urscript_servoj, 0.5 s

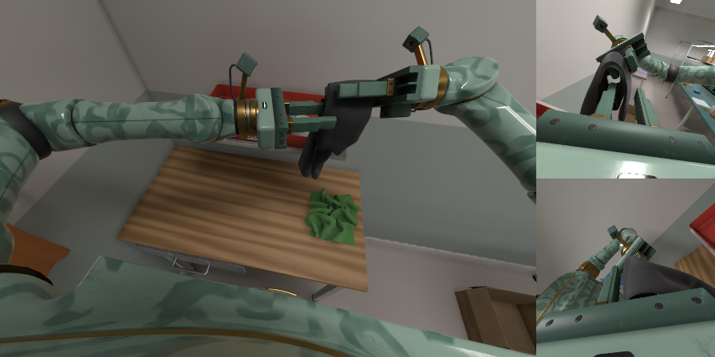R joints 61 39 -54 93 -52 74 -52, 424 -43 1363, -27 96 0, 73 20 -65, 19. L joints 73 47 -85 123 116 1 140, 405 -25 1328, 25 -97 0, -97 -25 1, 30. Torso joints 527. Base. Head 11 54. Camera 92 14 1555, 57 12 -81, 20 -98 0
servoj([1.0682, 0.6757, -0.9423, 1.6315, -0.9155, 1.2952, -0.9035]) # right
rq_move(211) # right
servoj([1.2794, 0.8121, -1.4887, 2.1391, 2.0168, 0.0099, 2.4407]) # left
rq_move(184) # left
set_torso([0.527])
set_base([0.000, 0.000, 0.0000])
set_head([0.1994, 0.9487])

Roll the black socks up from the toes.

servoj([1.0685, 0.6623, -0.9485, 1.6136, -0.9195, 1.2991, -0.9123]) # right
rq_move(225) # right
